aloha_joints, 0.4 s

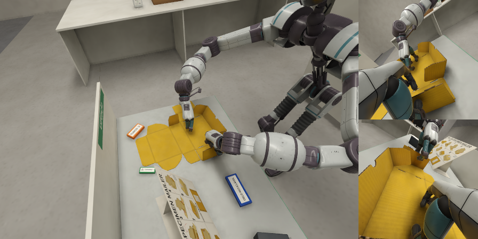R joints 93 38 -78 85 91 -51 -34, 783 -63 2, 1 3 -100, 32 95 3, 32, tips 26 21 133, 24 93 135, 8 55 93. L joints 85 49 -62 89 103 -63 -53, 749 183 58, 2 -11 -99, -16 98 -11, 14, tips 25 -34 131, 26 -83 133, 9 -54 83. Torso joints 429. Base. Camera 1061 720 904, -19 -68 -71, -94 34 -8
[1.487, 0.852, -1.082, 1.559, 1.789, -1.092, -0.931, 0.12, 0.025, -0.034, 0.131, 0.026, -0.083, 0.133, 0.009, -0.054, 0.083, 1.620, 0.660, -1.354, 1.486, 1.588, -0.892, -0.585, 0.27, 0.026, 0.021, 0.133, 0.024, 0.093, 0.135, 0.008, 0.055, 0.093, 0.429, 0.000, 0.000, 0.000]

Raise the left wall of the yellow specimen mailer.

[1.530, 0.837, -1.127, 1.547, 1.710, -1.153, -0.873, 0.03, 0.025, -0.042, 0.131, 0.027, -0.075, 0.132, 0.009, -0.056, 0.080, 1.614, 0.643, -1.373, 1.462, 1.568, -0.893, -0.582, 0.37, 0.027, 0.018, 0.134, 0.021, 0.109, 0.141, 0.008, 0.055, 0.093, 0.429, 0.000, 0.000, 0.000]
